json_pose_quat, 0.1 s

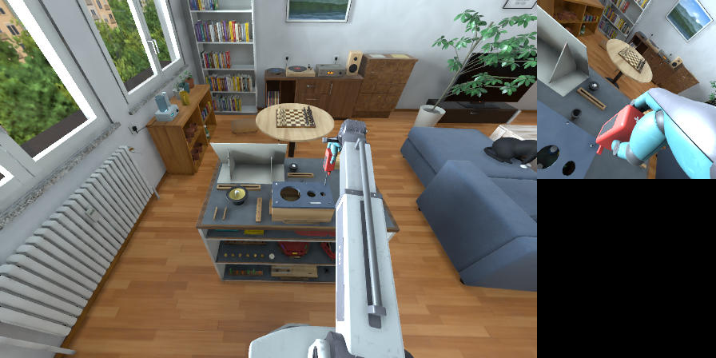R 782 -102 319, -2 -1 -100, 100 -2 -2, 36, tips 16 19 122, 24 70 123, 7 71 123, -8 29 64, -17 31 56. Base. Camera 37 173 879, 73 2 -69, 2 -100 0
{"arm": {"position": [0.782, -0.102, 0.319], "rotation": [0.004, -0.714, -0.700, 0.013], "gripper": 0.036, "thumb": [0.016, 0.019, 0.122], "index": [0.024, 0.070, 0.123], "middle": [0.007, 0.071, 0.123], "ring": [-0.008, 0.029, 0.064], "little": [-0.017, 0.031, 0.056]}, "base": [0.000, 0.000, 0.000]}

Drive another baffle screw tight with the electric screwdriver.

{"arm": {"position": [0.782, -0.102, 0.318], "rotation": [0.003, -0.660, -0.751, 0.013], "gripper": 0.021, "thumb": [0.028, 0.050, 0.111], "index": [0.022, 0.055, 0.119], "middle": [0.005, 0.055, 0.117], "ring": [-0.008, 0.029, 0.063], "little": [-0.016, 0.031, 0.058]}}
